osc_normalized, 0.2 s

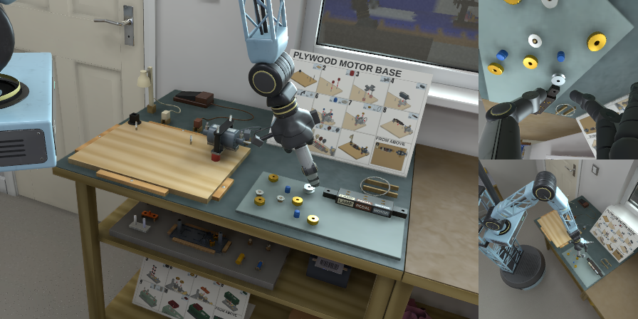R 745 73 64, 44 -12 -89, 26 97 0, 42, tips 0 -34 176, 30 124 157, 0 32 178, -30 124 157. Base. Camera 206 -774 615, 33 81 -48, 94 -33 8

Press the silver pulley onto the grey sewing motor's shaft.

[-0.004, -0.004, -0.073, 0.000, 0.000, 0.000, 0.44, 0.000, 0.000, 0.000, 0.000, 0.000, 0.000, 0.000, 0.000, 0.000, 0.000, 0.000, 0.000, 0.000, 0.000, 0.000]
